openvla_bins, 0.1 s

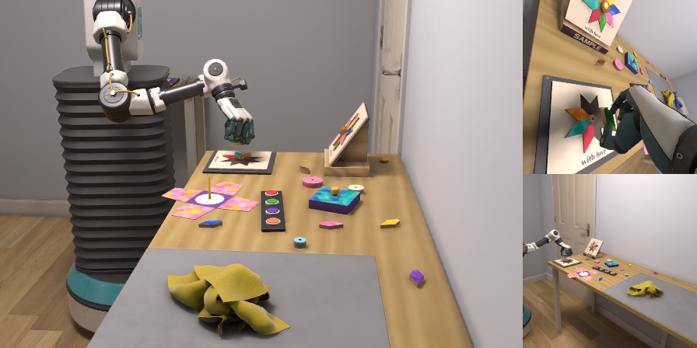R -68 -83 1775, -11 97 20, 74 21 -64, 13, tips 16 25 106, 18 61 107, 7 44 66, -10 41 59, -21 41 54. Base. Camera 568, -1 -94 -33

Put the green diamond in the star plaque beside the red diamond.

123 133 129 129 136 130 28 128 128 128 128 128 128 128 128 128 128 128 128 128 128 128 128 128 128
